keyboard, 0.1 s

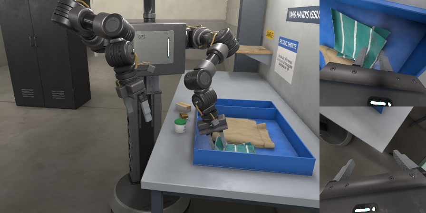R -72 316 812, 24 97 9, 58 -7 -81, 110. L 239 499 922, 33 94 -5, -93 33 15, 35. Base. Camera 1359, 0 34 94, 100 0 0

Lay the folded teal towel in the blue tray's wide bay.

L> a1 j1 z6
